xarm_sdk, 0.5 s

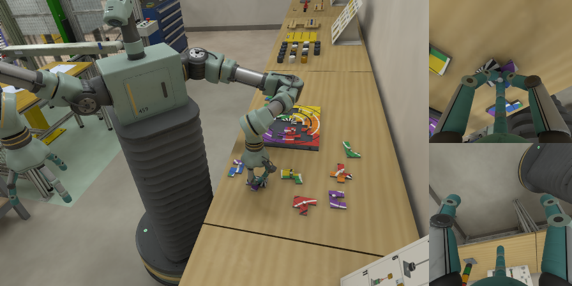R 361 -376 1080, 0 0 -100, 0 100 0, 142, tips 0 -82 147, 71 41 147, -71 41 147. L 436 218 844, 0 0 -100, 55 -83 0, 8, tips 0 12 146, 11 -6 147, -10 -5 147. Base. Camera 1068 -184 1578, -74 31 -60, 46 88 -11
right.set_servo_cartesian([361.0, -376.4, 1080.3, 179.9, -0.1, -180.0])
right.set_gripper_position(850)
right.move_thumb(0.0, -81.8, 146.7)
right.move_index(70.7, 40.8, 146.7)
right.move_middle(-70.7, 40.8, 146.7)
left.set_servo_cartesian([436.4, 218.3, 843.9, 180.0, -0.2, 33.5])
left.set_gripper_position(45)
left.move_thumb(0.0, 11.5, 146.5)
left.move_index(10.9, -6.1, 146.5)
left.move_middle(-9.8, -5.4, 146.9)
base.move(0.0, 0.0, 0.0)

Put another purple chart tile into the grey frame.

right.set_servo_cartesian([360.8, -376.3, 1080.5, 179.9, 0.0, -180.0])
left.set_servo_cartesian([418.5, 241.0, 882.7, 180.0, -0.2, 33.5])
left.set_gripper_position(0)
left.move_thumb(0.0, 2.2, 141.0)
left.move_index(-2.2, 1.1, 138.2)
left.move_middle(4.2, 2.2, 138.0)
